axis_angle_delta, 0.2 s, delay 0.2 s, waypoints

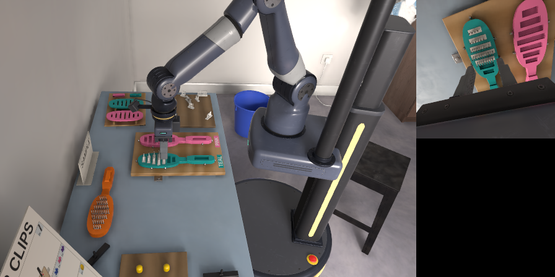R 430 284 61, 0 0 -100, 24 -97 0, 43. Base. Camera 237 1003 717, 7 -77 -63, -99 -15 8

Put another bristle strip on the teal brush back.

position: 1.2 -8.1 0.6; rotation: 0.00 0.00 -1.00 26.2
base: 0.0 -0.1 0.0
